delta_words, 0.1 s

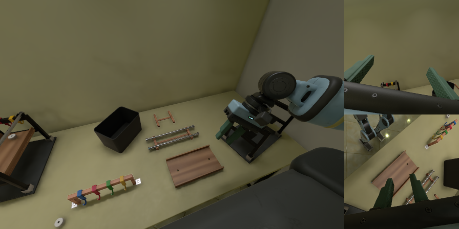R 176 374 273, -46 86 -20, -88 -44 17, 34. L -487 18 84, -23 7 97, 91 37 19, 110. Base. Head -20 44. Camera 636, 0 70 72, 100 0 0

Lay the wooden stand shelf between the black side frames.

R left 19 down 22 near 14 tipnear 6 cw 12 tipright 3 L right 0 B500500500
